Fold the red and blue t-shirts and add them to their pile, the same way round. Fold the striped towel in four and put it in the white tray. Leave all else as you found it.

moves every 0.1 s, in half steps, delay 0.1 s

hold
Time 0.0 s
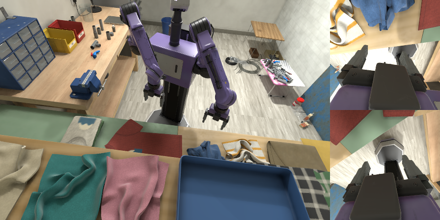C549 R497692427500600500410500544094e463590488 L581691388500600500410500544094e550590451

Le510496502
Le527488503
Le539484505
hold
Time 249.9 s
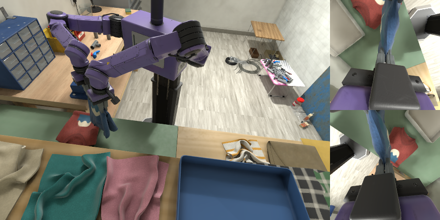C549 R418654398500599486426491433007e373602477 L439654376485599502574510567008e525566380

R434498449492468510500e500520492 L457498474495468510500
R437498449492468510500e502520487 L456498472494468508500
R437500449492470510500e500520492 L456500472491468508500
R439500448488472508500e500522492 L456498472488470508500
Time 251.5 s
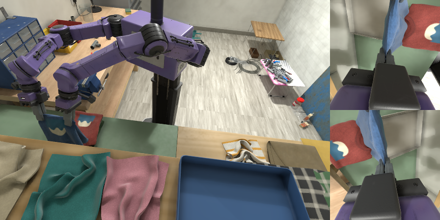C549 R377656362503592461485462409007e376614467 L408656356481592465515538591007e496577395

R484500482494492503500 L485502492494492503500e486520502
hold
hold
hold
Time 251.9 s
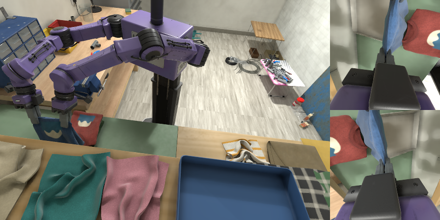C549 R374657359504591459490459409007e377616465 L405656355482591462510541591007e493581395

hold
hold
hold
hold
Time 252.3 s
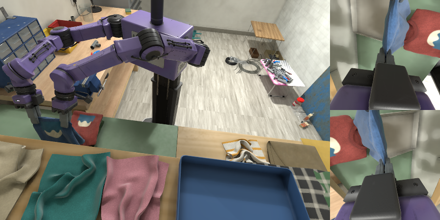C549 R374657359504591459490459409007e377616465 L405656355482590462511541591007e493581395

R501498499
hold
R501498499
hold
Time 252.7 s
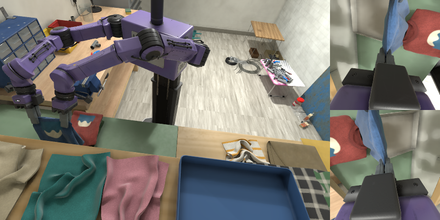C549 R374656358504591459490459409007e377616465 L405656355482590462511541591007e493581395

hold
hold
Re499488499
Re496468501
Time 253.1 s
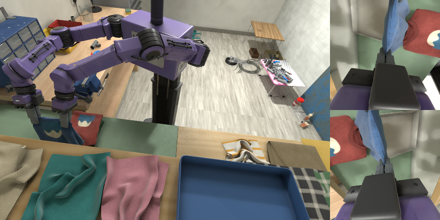C549 R374656358504591459490459409007e377615465 L405656355482590462511541591007e493581395

Re499450501
Re500442503
Re503438500
R501498501e506438500
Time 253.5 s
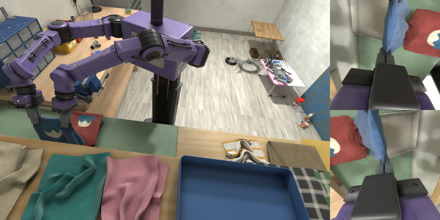C549 R374656358504591459490459409007e377609465 L405656355482591462511541591007e493582395

Re509440495
R501500501500498500500e512442495
Re516442491
Re519444488
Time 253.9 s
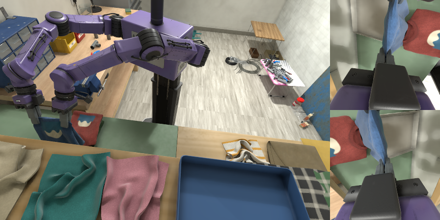C549 R375657358504591459490459409007e378598464 L405656355482590462511541591007e493582395

Re522446488
R497496500
hold
hold
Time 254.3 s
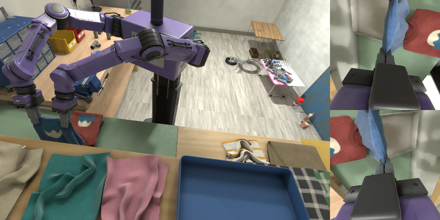C549 R374656358504591459490459409007e381589463 L405656355482590462511541591007e493582395

hold
hold
hold
hold
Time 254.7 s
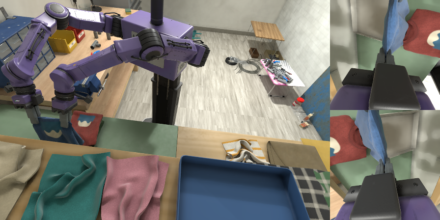C549 R374656358504591459490459409007e382589463 L405656355482590462511541591007e493582395

hold
R501500501
hold
R501504501 L500502500
R501514501 L501514501
R503526500 L503526503e499512490
R503540503 L504540504500498500500e501520483
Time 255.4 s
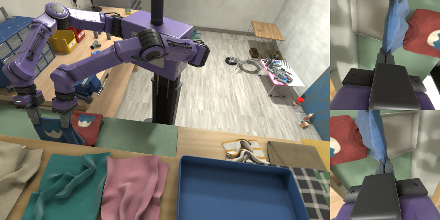C549 R374658359504591459490459409007e382590463 L405658355482590462511541591007e493582395

R505546506500500500500 L504546504e504524480
R505546509 L504544507e502524482
R505538514 L505538512e504520483
R505530523 L505528523501500501500e502512487
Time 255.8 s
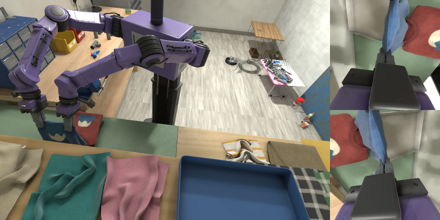C549 R375665359504591459490459409007e381591462 L406665356482591462510541591007e493586392

R504522531503500500500 L504520531e503506492
R507514543 L505514541e503500494
R508512550503500500500 L508512550503500500500e503498494
R506512554503500500500 L507514553
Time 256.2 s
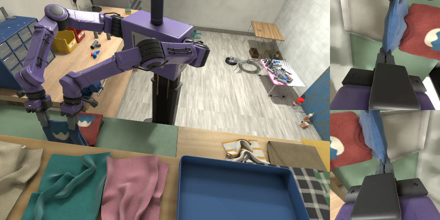C549 R376669365504591460490460409007e379592466 L407669362482591462510540591007e494587391

R507516553 L506516554503500500500
R506520551504500499500 L506522551503500500500e496500504
R506526548 L505524550504498499500e499512496
R506528548504500499500 L506528548e497516494
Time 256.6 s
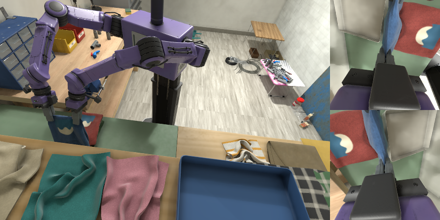C549 R377672374504592461490462408007e377590473 L408672371482591464510538592007e494586391

R508530547 L506530548504500499500e499518493
R506530548 L506532548e497516497
R506530546503500500500 L505530547503500500500e496516498
R505532547506500500500 L506532546503500500500e494520497
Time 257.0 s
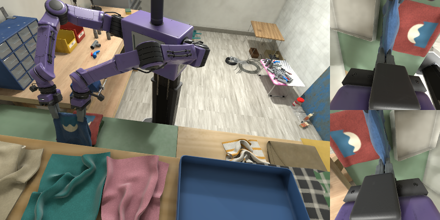C549 R378678383505593463489463408007e375591480 L409678380482592466510536593007e493590390

R505534544 L505532544506500500500e497522494
R507536543504498499500 L507534543e492526497
R507534540504498499500 L505534541e493526498
R505534538 L504534540503500500500e495534494
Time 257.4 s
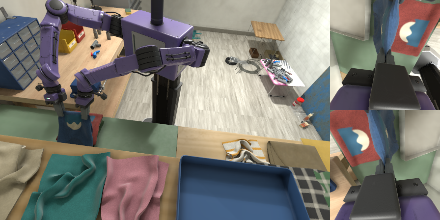C549 R379683390505594465489466407007e374591483 L409683387483593468510534593007e492593390

R504530534503500500500 L504532534
R503526527503500500500 L504526526503500500500
R503518519 L503518519e497518497
R502510511
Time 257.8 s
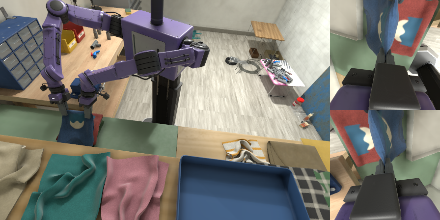C549 R379688396505594466489467406007e373593486 L410688392483593469510533594007e491597389

L501504504
hold
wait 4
R503506506 L501506507
R502512514 L502512514
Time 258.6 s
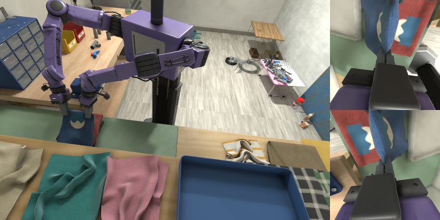C549 R379689397505594467489467406007e373593486 L410689393483594469510533594007e491599389

R502522523503500500500 L505522523503498500500e494518503
R502526528 L506528530e496530498
R503530530 L506532533e497536497
R504532531 L504530531503500500500e497538497
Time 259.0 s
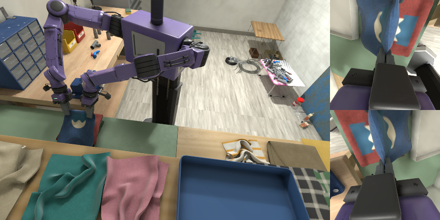C549 R380693400505595468489468406007e372594488 L411693397483594470510532594007e490603389

R506532530501498499500 L504530531e500536497
R504530531 L504530529e494536503
R504528529 L504528529e496536501
R504528529 L504528529e497540503
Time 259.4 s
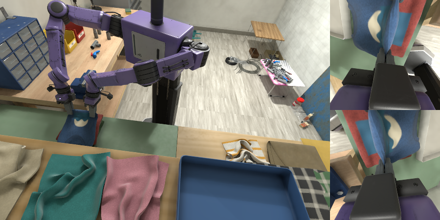C549 R380698405506595468490469405007e372596490 L411698402483594471510531595007e490608389

R504526526 L503526527e498530504
R502524523 L503526521e494526508
R502522517 L502522517e494522508
R502520514 L502520514e498524504
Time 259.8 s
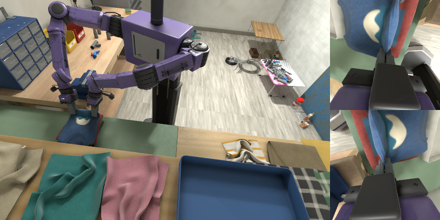C549 R381702409506595468490469405007e371598492 L412702406483594471510531595007e489613390

R502516509 L501514510e504522499
R503510506 L501510504e501524499
L501506501
hold
